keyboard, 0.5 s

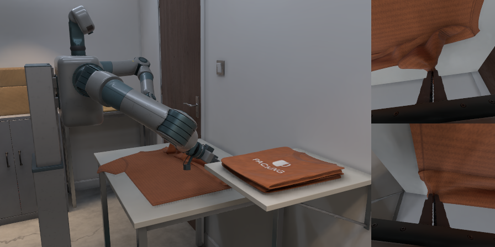R 181 536 1397, 74 58 33, -41 0 91, 4. L -53 471 1806, 58 77 26, -41 0 91, 4. Base. Camera 1411, 0 23 97, 100 1 0

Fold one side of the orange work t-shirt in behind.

R> a14 f8 s7 i2 l5 x4 L> a24 f31 s11 l1 x4
